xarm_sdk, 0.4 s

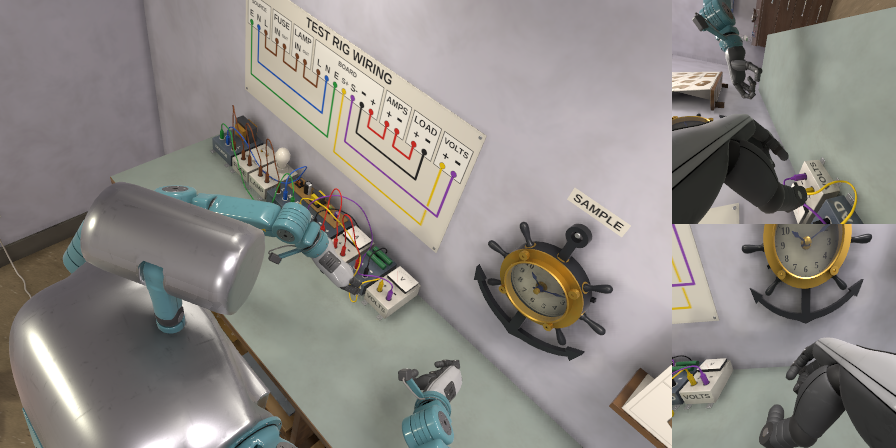R 506 -204 145, 26 67 -70, 94 -33 4, 25, tips 17 19 106, 16 74 107, 6 44 74. L 526 59 142, 57 -1 -82, -1 100 -1, 26, tips 15 -19 124, 15 -74 125, 6 -44 75. Base. Camera -79 -393 1136, 52 44 -73, 75 -65 13
right.set_servo_cartesian([506.0, -204.3, 145.3, 176.4, -45.7, 73.6])
right.set_gripper_position(220)
right.move_thumb(16.5, 19.2, 106.3)
right.move_index(16.4, 74.1, 107.3)
right.move_middle(6.3, 43.8, 74.0)
left.set_servo_cartesian([525.7, 58.7, 142.1, -179.2, 34.6, -179.0])
left.set_gripper_position(226)
left.move_thumb(15.0, -18.6, 124.1)
left.move_index(15.1, -74.4, 125.1)
left.move_middle(6.3, -43.8, 74.5)
base.move(0.0, 0.0, 0.0)

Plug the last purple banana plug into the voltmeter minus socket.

right.set_servo_cartesian([504.7, -206.7, 145.9, 176.5, -45.1, 73.9])
right.set_gripper_position(217)
right.move_thumb(16.5, 19.1, 106.3)
right.move_index(16.4, 74.2, 107.3)
right.move_middle(6.3, 43.9, 74.1)
left.set_servo_cartesian([520.2, 62.7, 141.7, -180.3, 34.2, -179.7])
left.set_gripper_position(221)
left.move_thumb(14.8, -19.1, 124.1)
left.move_index(15.1, -74.5, 125.1)
left.move_middle(6.3, -43.9, 74.7)
